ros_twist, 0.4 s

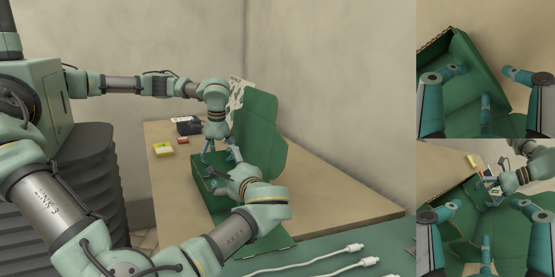R 520 -132 113, 7 98 -18, 86 3 51, 96, tips 0 -56 147, 49 28 146, -49 28 147. L 542 73 61, 1 12 -99, 4 99 12, 68, tips 0 41 143, 37 -22 144, -36 -20 144. Base. Camera 287 -734 441, 26 90 -34, 96 -28 -3

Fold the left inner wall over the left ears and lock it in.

right_twist: {linear: {x: 0.000, y: -0.001, z: 0.000}, angular: {x: 0.00, y: 0.00, z: 0.00}}
right_gripper: {position: 0.102}
right_thumb: {thumb_x: 0.000, thumb_y: 0.000, thumb_z: 0.000}
right_index: {index_x: 0.000, index_y: 0.000, index_z: 0.000}
right_middle: {middle_x: 0.000, middle_y: 0.000, middle_z: 0.000}
left_twist: {linear: {x: 0.038, y: -0.019, z: 0.021}, angular: {x: 0.78, y: -0.19, z: -0.33}}
left_gripper: {position: 0.065}
left_thumb: {thumb_x: 0.000, thumb_y: 0.000, thumb_z: 0.000}
left_index: {index_x: -0.002, index_y: 0.004, index_z: -0.002}
left_middle: {middle_x: 0.000, middle_y: -0.004, middle_z: 0.001}
cmd_vel: {linear: {x: 0.000, y: 0.000}, angular: {z: 0.000}}
